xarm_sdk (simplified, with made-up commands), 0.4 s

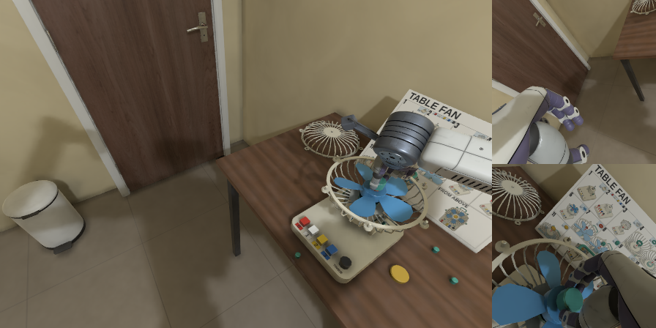R 586 -237 194, 0 0 -100, 80 -60 0, 26, tips 15 26 124, 24 66 125, 6 67 125, -10 42 56, -22 42 51. L 280 451 425, 0 -1 -100, -100 0 0, 26, tips 15 -26 124, 24 -67 126, 6 -67 125, -10 -40 66, -22 -39 59. Base. Head 10 44. Camera 132 15 638, 71 13 -69, 17 -98 0
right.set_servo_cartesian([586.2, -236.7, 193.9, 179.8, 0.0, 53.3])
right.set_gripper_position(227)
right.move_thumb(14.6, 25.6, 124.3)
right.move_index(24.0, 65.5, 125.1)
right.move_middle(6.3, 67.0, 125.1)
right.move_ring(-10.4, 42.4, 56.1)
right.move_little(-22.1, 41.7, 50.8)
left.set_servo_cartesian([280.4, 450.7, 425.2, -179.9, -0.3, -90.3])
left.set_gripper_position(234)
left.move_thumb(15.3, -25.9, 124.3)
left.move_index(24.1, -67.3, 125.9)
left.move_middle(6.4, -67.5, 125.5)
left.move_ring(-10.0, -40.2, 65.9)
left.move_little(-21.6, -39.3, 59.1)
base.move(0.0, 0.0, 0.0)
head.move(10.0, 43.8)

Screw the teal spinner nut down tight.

right.set_servo_cartesian([585.9, -238.0, 194.0, 179.8, 0.1, 50.2])
right.set_gripper_position(366)
right.move_thumb(14.7, 16.6, 124.6)
right.move_index(24.5, 76.8, 125.2)
right.move_middle(6.3, 76.2, 125.1)
right.move_ring(-10.4, 40.4, 59.1)
right.move_little(-22.1, 40.7, 51.8)
left.set_servo_cartesian([280.0, 449.9, 425.6, -179.9, -0.3, -90.3])
left.set_gripper_position(239)
left.move_thumb(15.3, -26.0, 124.3)
left.move_middle(6.3, -67.9, 125.4)
left.move_ring(-10.0, -40.2, 65.8)
left.move_little(-21.4, -39.3, 59.2)
